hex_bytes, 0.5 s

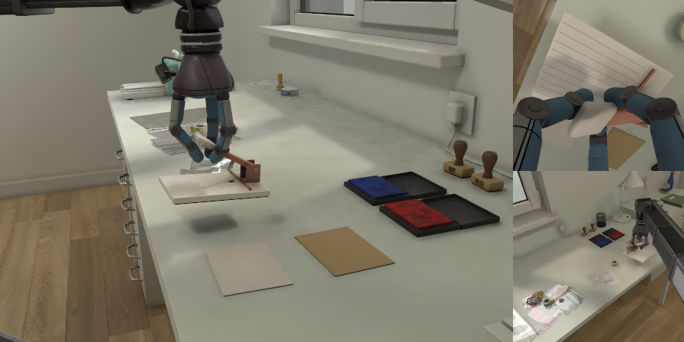R -82 228 787, 0 100 -1, 94 0 34, 13, tips 0 -14 147, 13 7 147, -13 7 147. Camera 345, -1 32 95, 100 3 0

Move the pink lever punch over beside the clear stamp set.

DD68157FE8007F87BAFFD8008008008008008008127F57FC
